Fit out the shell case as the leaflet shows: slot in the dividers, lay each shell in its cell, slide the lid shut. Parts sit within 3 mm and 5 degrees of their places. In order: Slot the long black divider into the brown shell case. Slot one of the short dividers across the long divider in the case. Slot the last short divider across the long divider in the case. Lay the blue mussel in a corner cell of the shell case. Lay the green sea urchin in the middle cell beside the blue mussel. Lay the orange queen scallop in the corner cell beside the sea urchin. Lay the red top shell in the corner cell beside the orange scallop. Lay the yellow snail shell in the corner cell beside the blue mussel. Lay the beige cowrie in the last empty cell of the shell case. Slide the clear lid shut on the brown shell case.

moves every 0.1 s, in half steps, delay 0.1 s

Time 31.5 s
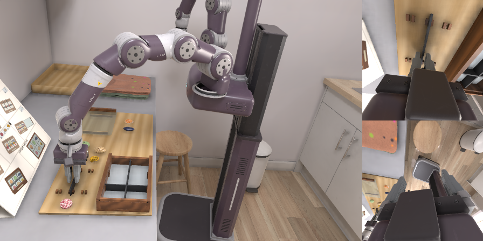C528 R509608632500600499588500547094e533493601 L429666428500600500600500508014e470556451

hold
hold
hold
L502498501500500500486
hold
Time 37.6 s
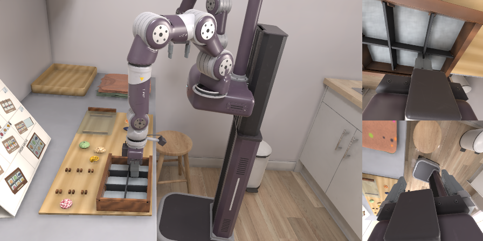C528 R509608632500600499588500547094e533493601 L478666444500600500494500600003e484539449

hold
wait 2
L502500501499500502539
hold
L502498501
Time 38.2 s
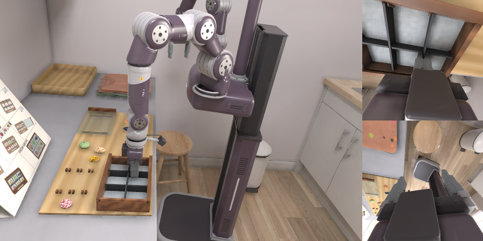C528 R509608632500600499588500547094e533493601 L478667444500600500494500600018e484539449

hold
L499494502
L501472502
L501448504
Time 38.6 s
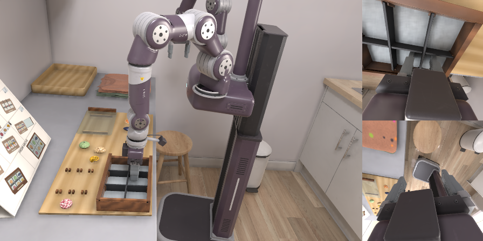C528 R509608632500600499588500547094e533493601 L478666444500600500494500600042e485539449

L499440520
L495448544
L486462575500502500500
L480474600
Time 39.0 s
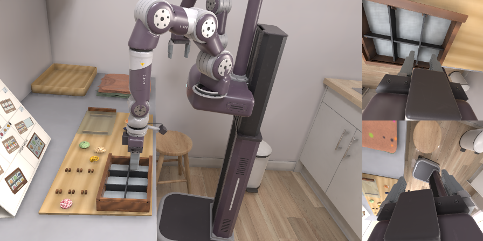C528 R509608632500600499588500547094e533493601 L477655448499600500494500600042e485528453

L478482614500504500500
L479486619
L481492619502504501500
L482496617
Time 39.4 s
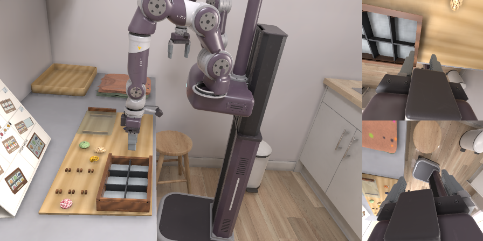C528 R509608633500600499588500547094e533493601 L471650470499600499496501600042e483524473

L482502615500504500500
L482506617500504500500
L477508618500504500500
L477508620
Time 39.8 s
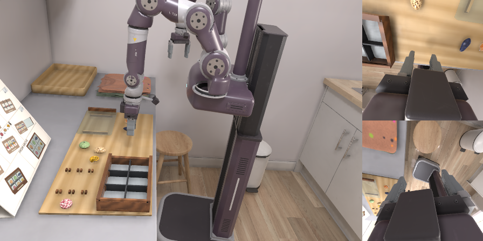C528 R509608632500600499588500547094e533493601 L465650494500600500498500600042e479524493

L477510620502504501500
L480512615
L482510599
L485506579504502501500
